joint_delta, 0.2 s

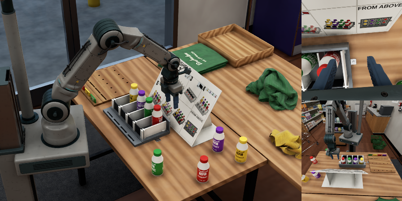R joints 5 32 21 103 -15 44 2, 573 97 177, 7 2 -100, 35 -94 0, 53. Torso joints 566. Base. Camera 150 -1624 1438, 15 80 -58, 98 -19 0

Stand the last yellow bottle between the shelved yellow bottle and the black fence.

R547532500447503486441503 B500500500
